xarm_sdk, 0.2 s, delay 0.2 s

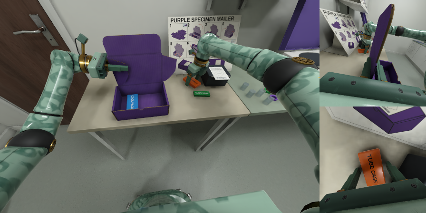R 689 -261 15, 9 5 -99, 50 -87 0, 74. L 619 84 175, 1 -99 -16, -100 -1 0, 11. Base. Head -7 52. Camera 207 -9 421, 61 -7 -79, -12 -99 0
right.set_servo_cartesian([688.9, -261.1, 14.7, 179.8, -5.9, 30.0])
right.set_gripper_position(571)
left.set_servo_cartesian([618.6, 84.4, 175.3, 179.8, -80.5, -89.3])
left.set_gripper_position(86)
base.move(0.0, 0.0, 0.0)
head.move(-6.8, 52.0)

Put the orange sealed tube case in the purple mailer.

right.set_servo_cartesian([688.6, -260.3, 15.0, 179.8, -5.9, 30.0])
right.set_gripper_position(377)
left.set_servo_cartesian([618.5, 84.4, 175.6, 179.9, -80.5, -89.5])
left.set_gripper_position(70)
